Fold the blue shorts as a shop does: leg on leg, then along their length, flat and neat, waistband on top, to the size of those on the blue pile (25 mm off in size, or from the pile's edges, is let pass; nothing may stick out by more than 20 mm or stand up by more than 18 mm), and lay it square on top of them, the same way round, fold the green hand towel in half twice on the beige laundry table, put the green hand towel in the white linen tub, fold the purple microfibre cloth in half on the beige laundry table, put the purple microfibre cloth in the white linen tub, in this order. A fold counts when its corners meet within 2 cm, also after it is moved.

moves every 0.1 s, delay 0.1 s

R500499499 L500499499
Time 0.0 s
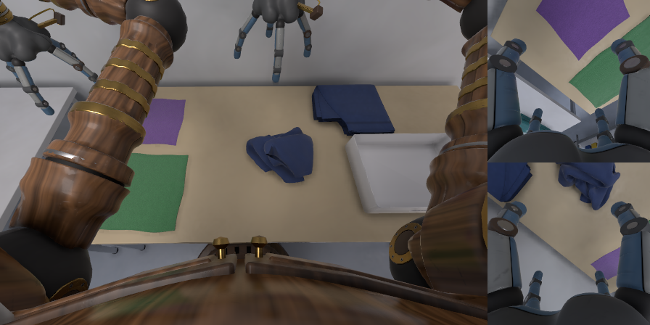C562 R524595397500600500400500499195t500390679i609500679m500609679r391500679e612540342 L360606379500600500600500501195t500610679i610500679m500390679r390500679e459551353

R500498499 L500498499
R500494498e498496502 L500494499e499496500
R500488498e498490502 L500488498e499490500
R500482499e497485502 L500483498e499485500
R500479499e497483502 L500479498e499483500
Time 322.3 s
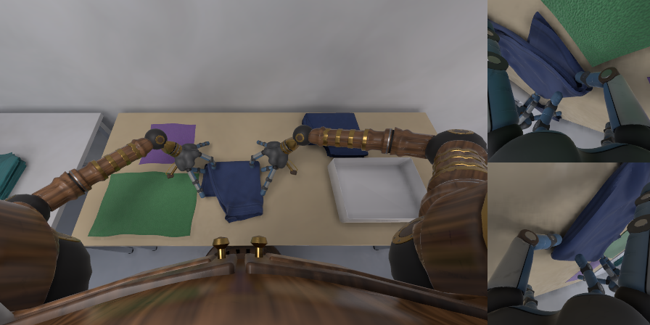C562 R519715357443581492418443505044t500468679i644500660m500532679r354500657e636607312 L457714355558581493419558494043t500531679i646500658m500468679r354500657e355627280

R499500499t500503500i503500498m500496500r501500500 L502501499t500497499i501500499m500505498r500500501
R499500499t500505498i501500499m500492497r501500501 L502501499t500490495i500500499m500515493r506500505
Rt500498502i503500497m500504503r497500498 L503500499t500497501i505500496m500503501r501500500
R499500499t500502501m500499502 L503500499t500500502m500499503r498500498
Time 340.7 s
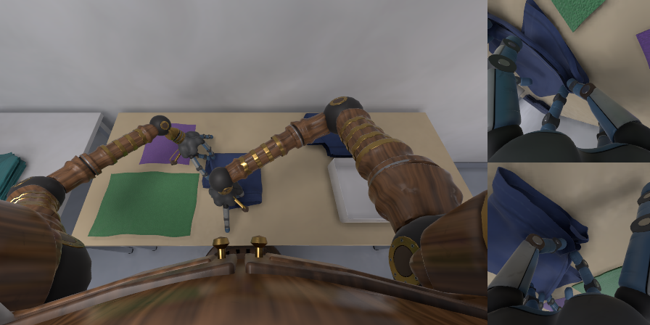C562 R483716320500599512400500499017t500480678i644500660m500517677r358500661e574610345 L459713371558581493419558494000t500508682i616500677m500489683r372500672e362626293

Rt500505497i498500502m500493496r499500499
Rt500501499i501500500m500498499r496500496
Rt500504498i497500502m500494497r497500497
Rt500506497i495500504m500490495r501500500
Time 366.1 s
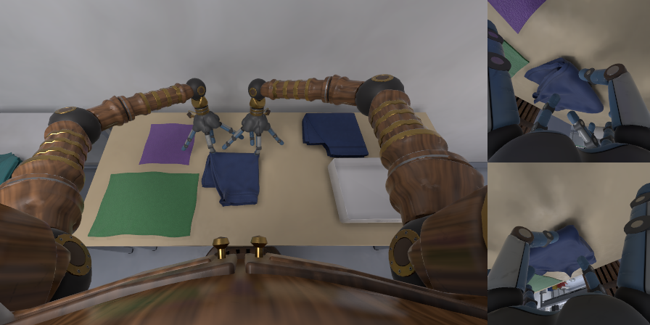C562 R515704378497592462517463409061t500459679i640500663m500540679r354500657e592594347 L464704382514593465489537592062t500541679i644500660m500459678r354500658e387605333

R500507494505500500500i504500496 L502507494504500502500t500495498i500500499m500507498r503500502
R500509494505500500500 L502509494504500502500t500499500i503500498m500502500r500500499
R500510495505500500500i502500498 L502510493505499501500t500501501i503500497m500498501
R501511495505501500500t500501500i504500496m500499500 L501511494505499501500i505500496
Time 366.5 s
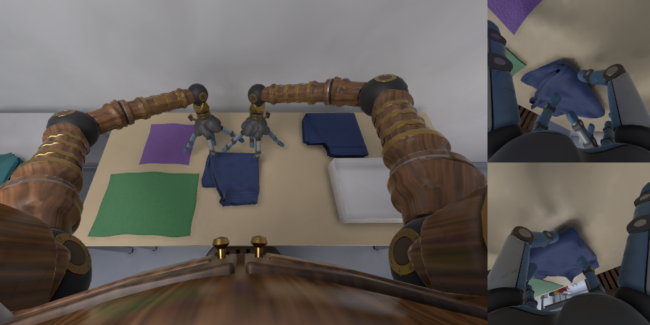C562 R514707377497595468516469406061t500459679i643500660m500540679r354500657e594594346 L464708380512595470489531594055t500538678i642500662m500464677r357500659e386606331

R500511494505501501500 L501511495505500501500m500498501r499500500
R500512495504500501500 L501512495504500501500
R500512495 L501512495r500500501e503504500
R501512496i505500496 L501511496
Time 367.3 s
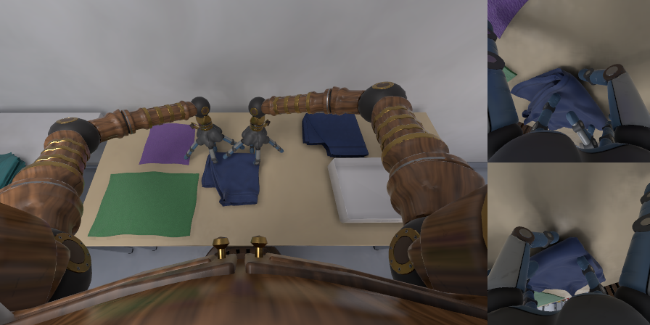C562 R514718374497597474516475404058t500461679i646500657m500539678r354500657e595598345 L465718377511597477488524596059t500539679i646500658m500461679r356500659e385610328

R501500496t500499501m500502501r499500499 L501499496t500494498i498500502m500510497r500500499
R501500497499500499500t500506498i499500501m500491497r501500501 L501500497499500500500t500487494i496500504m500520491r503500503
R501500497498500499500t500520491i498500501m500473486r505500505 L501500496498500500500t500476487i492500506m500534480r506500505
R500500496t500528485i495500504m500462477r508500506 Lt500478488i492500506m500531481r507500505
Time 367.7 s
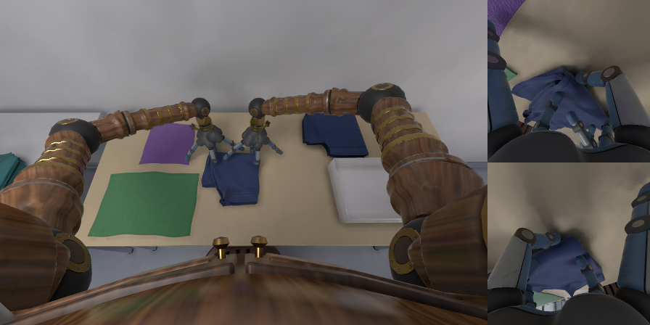C562 R514718373497596473516474405047t500466678i641500662m500533677r355500658e594599345 L465718376511596476488525596035t500529675i644500660m500475674r359500662e385611328

R500499496499500500500i492500506m500471482r508500506 L501499497498500499500t500486494i492500506m500519489r508500506
R501499497498500500500t500512494i492500506m500483491r508500506 L501499496t500489496i497500502m500511495r508500506
R501500497498500500500i492500506m501488495r508500505 L500500496498500500500t500487494i499500501m500513493r508500505
R501500496498500500500t500514493i492500505m501485493r508500505 L500500496498501500500t500484493m500515494r505500503
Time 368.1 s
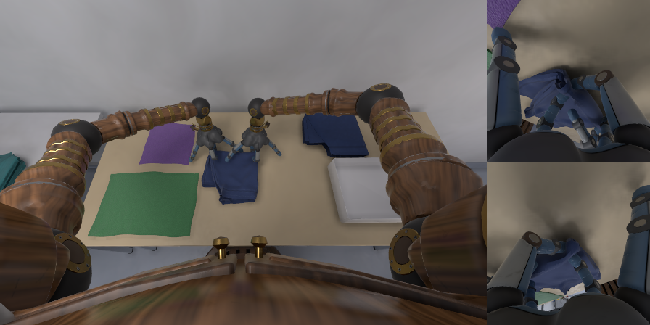C562 R515718372497595470516471406005t500483671i635500667m499508665r364500666e594599344 L465718375512596473488528595003t500516672i629500671m500494665r367500668e385611328

R501500496497499499500t500518492i492500505m500485493r508500505 L501500496497501500500t500487496i501500499m500510498r503500502
R501500497497499499500t500516494m500488497r508500505 L501500496497500500500t500490498m500505501r506500503
R501500497497500500500t500513495i494500503m500492499r509500505 L500500497497500499500t500491498m500503502r505500503
R501500496497500500500t500512496m500494501r509500504 L500500497497500499500t500492497i504500498m500502502r501500500
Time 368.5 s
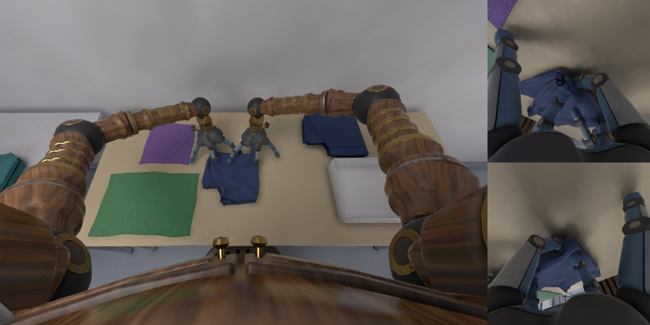C562 R515718370498594466516467407004t500483676i626500673m500507669r374500672e592600345 L465718373512594469488532594003t500516676i626500673m500494670r374500673e387612329

R501500496496500499500t500510497i496500502m500497502r507500503 L501500496496500500500t500496499i514500490m500497504r490500493
R501501497496500499500t500509496i501500500m500498501r501500500 L501500497496501500500t500499500i518500486m500493505r485500490
R501501497496500499500t500505497i511500493m500502502r488500494 L501500497496501499500t500502501m500492505r484500489
R501500496497499499500t500506498i523500484m500504502r473500483 L501500497497500499500t500495498i508500493m500501500r488500491
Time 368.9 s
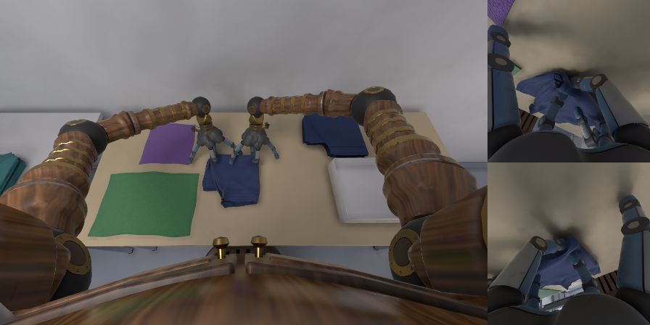C562 R515718369499592461516462409005t500483679i622500675m500509674r383500676e591602345 L466718372512592464489538592007t500516678i636500666m500489676r368500668e389613329

R501500496t500511495i514500490m500495497r482500489 L501499496t500489495i497500502m500511494r499500499
R501499496499500500500t500519490i502500499m500482488r496500497 Lt500481489i493500506m500523484
R501499496t500526482i492500506m500469476r508500506 L500499496t500475483i492500506m500534473r508500506
R501500496t500527481i492500506m500467475 L501499496t500475482i492500506m500535472r508500506
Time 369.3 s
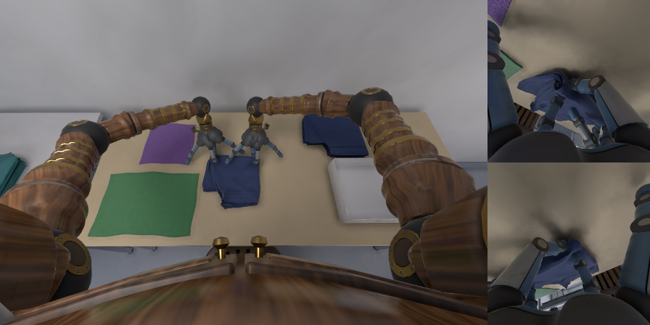C562 R515718368500591458516459410005t500487678i638500664m500512675r362500664e590603345 L466718371513591461490540591004t500511677i639500663m500487677r360500663e389614329

R501500496i492500505r508500505 L501499496i492500505r508500506
R501499497i493500505m500468475r508500505 L500499497i492500505r508500505
R501499498i493500504r508500504 Li492500505r508500505
Rr508500504 L500499499i492500505r507500504
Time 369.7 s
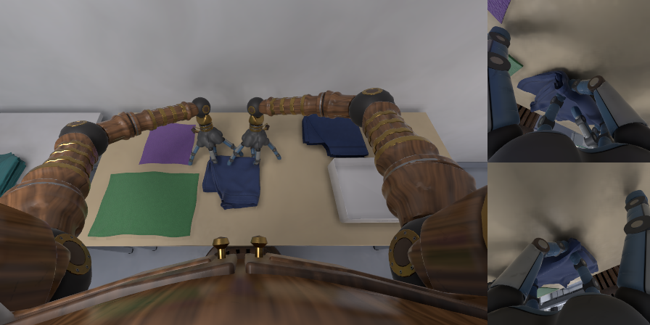C562 R515718367500591458516459410003t500488678i628500671m500511675r373500671e590603344 L466718370513591461490540591003t500510676i629500670m500488676r370500670e388614329

Ri498500501r506500503 Li491500505r507500504
Ri497500501r506500503
Ri496500502 Li495500502r504500502
Li496500501r503500501
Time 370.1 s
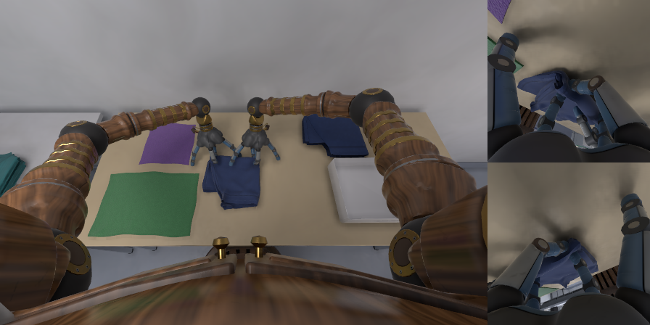C562 R515718367500591458516459410003t500488677i623500674m500511675r381500676e590603344 L466718370513591461490540591003t500510676i620500675m500488676r378500675e388614329

Ri496500502 Li497500501
Ri497500501r501500500 Lr503500501
Lr504500501
Ri498500501
hold
R501498498501500500500e498497501 L500498498
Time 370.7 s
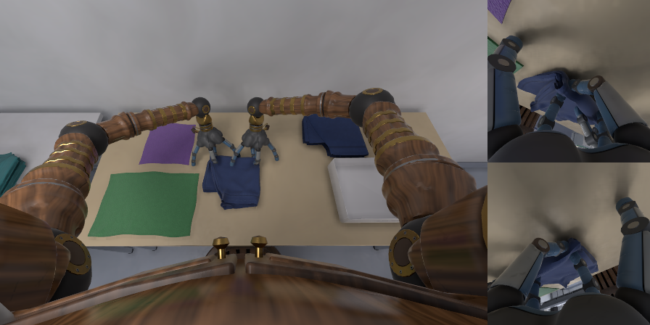C562 R515718367500591458516459410003t500488677i617500677m500511675r384500677e590603344 L466718370513591461490540591003t500510676i615500677m500488676r384500677e388614329

R501494498501500501500i499500500e502495501 L500494498501500500500
R501491498502500502500 L500491498502500499500
R501490498502500502500 L500489498502499499500
R501488499502500502500 L500488498502499499500e494493500
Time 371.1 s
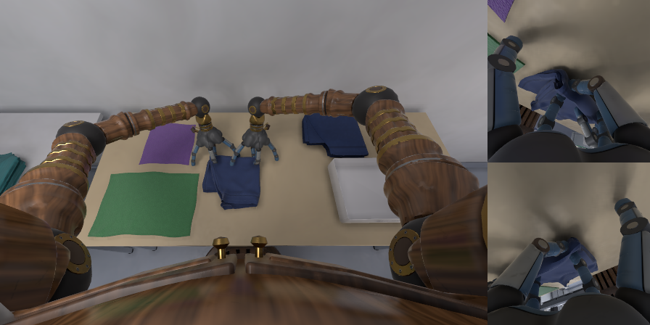C562 R515716367498591460517460410003t500488677i615500677m500511675r384500677e593601344 L466716370514592462490539592003t500510676i615500677m500488676r385500677e387613328

R501488499502500502500 L500488498503500499500
R501488499502500502500 L499487498503500498500
R501487499502500503500 L499487498502499498500
R501486499502500503500 L499486498502499499500
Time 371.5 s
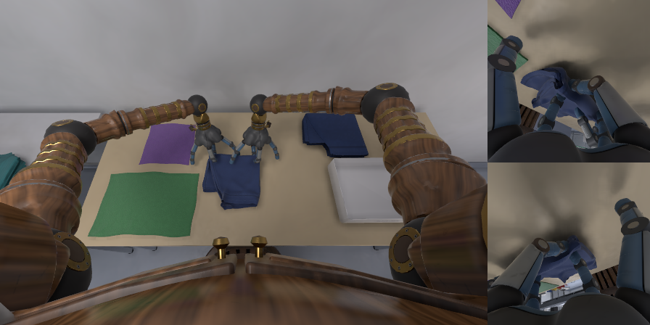C562 R515711367496593463518464408003t500488678i615500677m500511675r384500677e597598344 L466711369516593466490535593003t500510676i615500677m500488676r385500677e382610326

R501486499502500502500 L500486498503499499500
R501487499502500502500e507492500 L500487498503499498500
R501488498502500503500e507493500 L499488498503500498500
R501488499502500503500 L500488498502500499500
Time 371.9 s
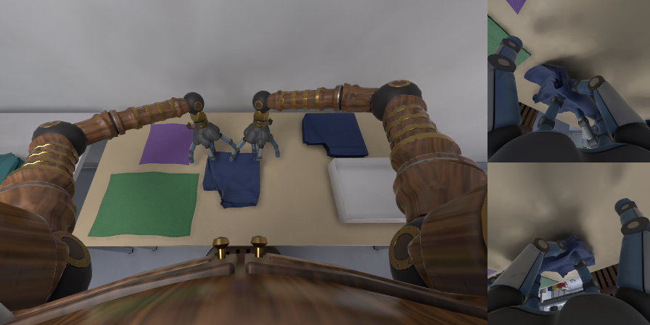C562 R515706367492594466519468407003t500488678i615500677m500511675r384500677e602595343 L465706369518594471489532594003t500510676i615500677m500488676r385500677e377609324

R501488499 L500488498502499499500
R501489498501500502500 L500489498502499499500
R501490499502500502500 L500490498502500499500
R501492499 L499492498502500499500e497495500
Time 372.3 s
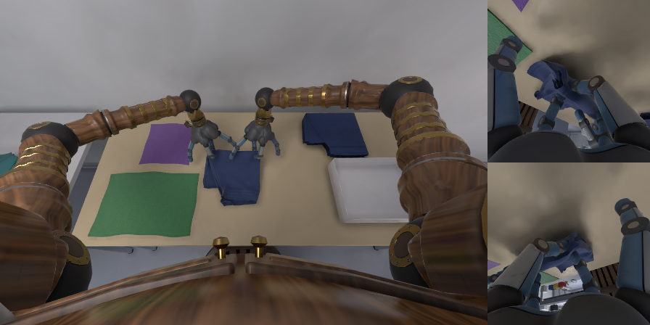C562 R515701367489594468520471406003t500488678i615500677m500511675r384500677e606592342 L465701369520594474489528595003t500510676i615500677m500488676r385500677e373607322

hold
hold
R501499499
hold
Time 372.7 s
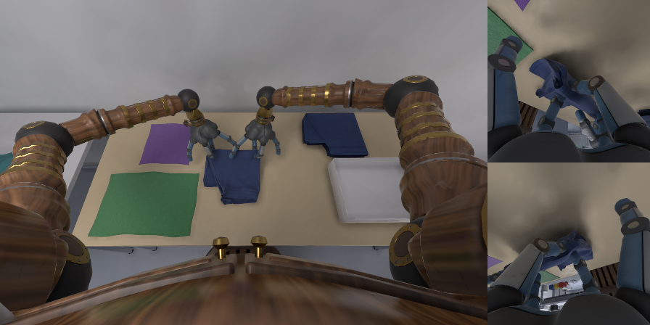C562 R516699367488595469520472406003t500488678i615500677m500511675r384500677e608591342 L465699369521595476489527596003t500510676i615500677m500488676r385500677e372606322

hold
R501495499501500501500 L500494499
R501490499 L500490499501500500500
R501487499501500501500 L500488499501499500500
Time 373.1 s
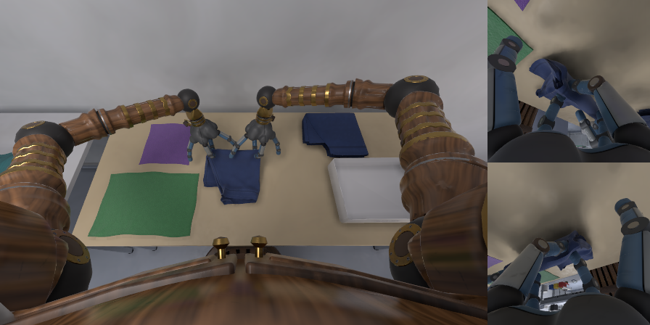C562 R516698367488595470520473406003t500488678i615500677m500511675r384500677e608591341 L465699369521595476489527596003t500510676i615500677m500488676r385500677e372605322

R501487499501500501500 L500487499501499500500
R501485499501500501500e503491501 L500485499502499499500
R501483499502500501500 L500483499
R501482500502500501500 L500482499502500500500
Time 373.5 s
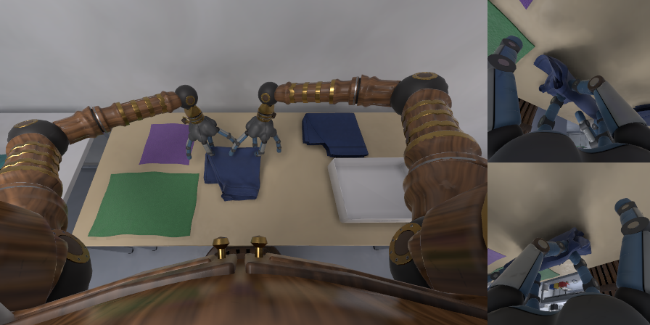C562 R516693367487595471521474406003t500488678i615500677m500511675r384500677e611587341 L465693369522595478488525596003t500510676i615500677m500488676r385500677e369603321

R501481500502500501500 L500481498502500500500
R501480500502500501500 L500480498502499500500
R501479500502500501500 L501479499502499500500e495489501
R502478500502500502500e506488499 L501478499503499500500e495488502
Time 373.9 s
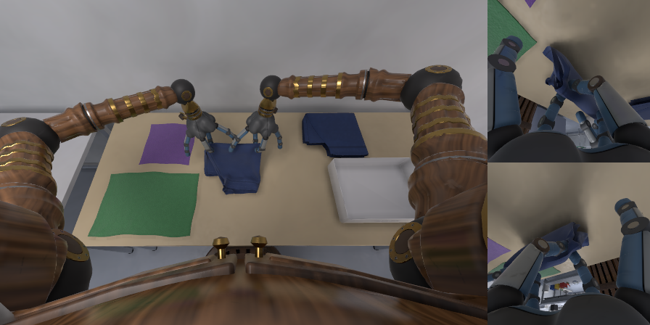C562 R516685367486596475521478405003t500488678i615500677m500511675r384500677e614583341 L465685369523596481487522597003t500510676i615500677m500488676r385500677e367600320

R502478500e506487499 L500477499503499499500e495489500
R502477500502500501500 L500477499502499499500
R501476500502500501500 L500476499502499500500
R502476501502500501500 L502476499502499500500
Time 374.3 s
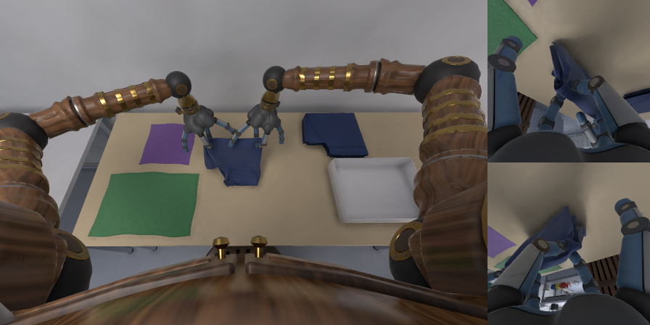C562 R516676368484596478521482404003t500488678i615500677m500511675r384500677e617577340 L466676369524596486486518597003t500510676i615500677m500488676r385500677e364595320

R504475502502500501500e507485498 L503475500502499500500
R505474502502500501500 L504474501502500500500
R506473503502500501500 L505474502502500501500
R507474503 L507474502502499501500e504486509
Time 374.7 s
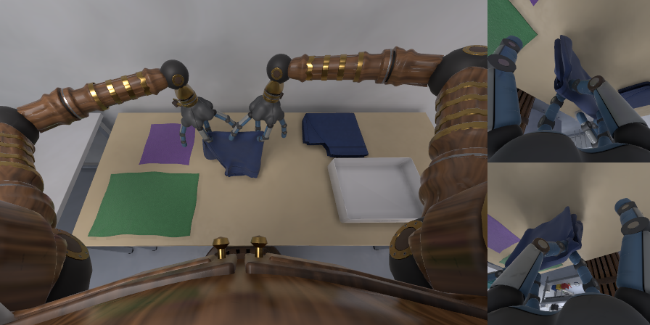C562 R517665369483597481521485403003t500487678i615500677m500511675r384500677e621570339 L467665370524597490485514598003t500510676i615500677m500488676r385500677e362590321

R508475504502500500500 L508474503e504486509
R509475504 L508475504502499500500e505486509
R509476504502500501500 L508477503502499500500
R509478504502500501500 L509478503502499500500
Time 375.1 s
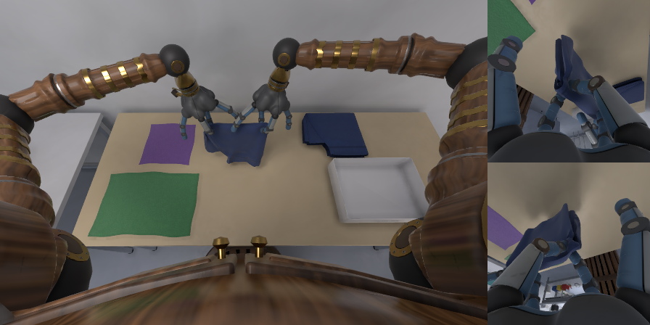C562 R521654371482597484521488403003t500487678i615500677m500511675r384500677e624564336 L470654371523597493483511598003t500510676i615500677m500488676r385500677e363583324

R510481504e507490496 L510480504502499501500
R511482505501500500500 L510482504
R511483505 L510484504
R512486504 L511486504
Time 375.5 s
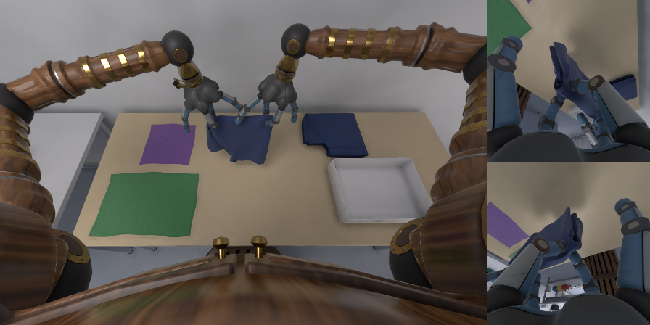C562 R525646374482597487521491403003t500487678i615500677m500511674r384500677e628559334 L474646374522597496482509598003t500510676i615500677m500488676r385500677e366579328

R514487505 L513486504
R515487505e506494495 L514487504
R515488504e507494494 L514488504
R515490504e506496495 L514489504e512493511
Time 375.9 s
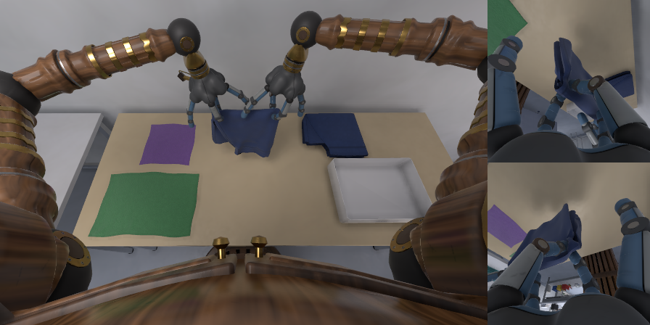C562 R530640376482597487521491403003t500487678i615500677m500511674r384500677e631556331 L480640376522597495482509598003t500510676i615500677m500488676r385500677e371576332

R514491504e506498495 L514491503
R513491504e506498495 L513492503
R512493503e505500496 L511494503
R511494503e502499498 L510494503
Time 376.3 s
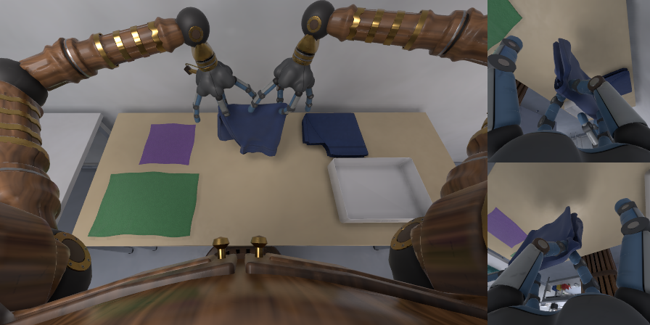C562 R537636378481597487521491403003t500487678i615500677m500511674r384500677e634553328 L486636378522597495482509598003t500510676i615500677m500488676r385500677e376572336

R509495502e502498498 L508495502
R505497500 L504497500
hold
hold
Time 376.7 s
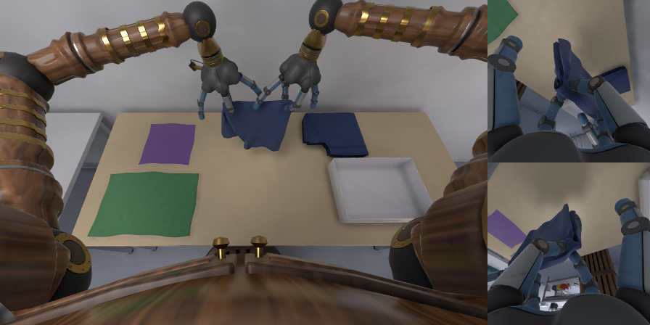C562 R540634380482597487521491403003t500487678i615500677m500511674r384500677e636552326 L490634379522597495482509598003t500510676i615500677m500488676r385500677e379571339

R499499499
hold
hold
hold
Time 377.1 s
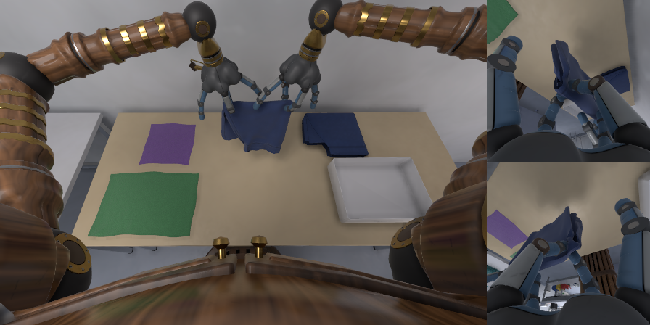C562 R541634380482597486521490403003t500487678i615500677m500511674r384500677e636552326 L490634379522597495482509598003t500510676i615500677m500488676r385500677e380571339

hold
hold
hold
hold
